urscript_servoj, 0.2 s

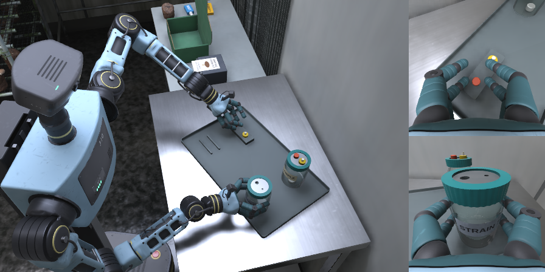R joints 10 -2 -42 92 -36 -27 131, 561 94 64, 89 42 -18, 43 -90 0, 71, tips 19 -44 131, 19 43 131, -19 44 131, -19 -43 131. L joints 58 100 -89 118 -132 16 -52, 474 414 48, 73 -13 -67, -18 -98 0, 28, tips 19 22 131, 19 -22 131, -19 -22 131, -19 22 131. Torso joints 751. Base. Camera 482 -522 1118, -9 62 -78, 99 13 -1
servoj([0.1793, -0.0423, -0.7369, 1.5996, -0.6264, -0.4775, 2.2817]) # right
rq_move(94) # right
set_thumb([0.019, -0.044, 0.131]) # right
set_index([0.019, 0.043, 0.131]) # right
set_middle([-0.019, 0.044, 0.131]) # right
set_ring([-0.019, -0.043, 0.131]) # right
servoj([1.0138, 1.7413, -1.5489, 2.0621, -2.3006, 0.2711, -0.9123]) # left
rq_move(192) # left
set_thumb([0.019, 0.022, 0.131]) # left
set_index([0.019, -0.022, 0.131]) # left
set_middle([-0.019, -0.022, 0.131]) # left
set_ring([-0.019, 0.022, 0.131]) # left
set_torso([0.751])
set_base([0.000, 0.000, 0.0000])

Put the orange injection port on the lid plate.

servoj([0.1780, -0.0426, -0.7369, 1.6000, -0.6295, -0.4766, 2.2819]) # right
rq_move(128) # right
set_thumb([0.019, -0.021, 0.129]) # right
set_index([0.018, 0.009, 0.124]) # right
set_middle([-0.020, 0.008, 0.124]) # right
set_ring([-0.020, -0.008, 0.124]) # right
servoj([1.0161, 1.7334, -1.5629, 2.0533, -2.3278, 0.2631, -0.8907]) # left
rq_move(212) # left
set_thumb([0.019, 0.017, 0.131]) # left
set_index([0.019, -0.017, 0.130]) # left
set_middle([-0.019, -0.016, 0.130]) # left
set_ring([-0.019, 0.016, 0.130]) # left
